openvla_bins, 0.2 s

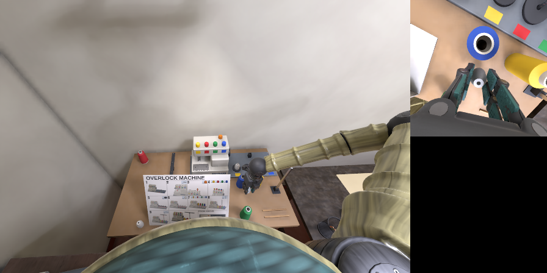R 251 302 883, 0 69 72, 98 -15 14, 29. Base. Head -13 46. Camera 920, 0 -70 -72

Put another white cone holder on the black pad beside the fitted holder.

130 98 108 129 132 133 43 128 128 128 128 128
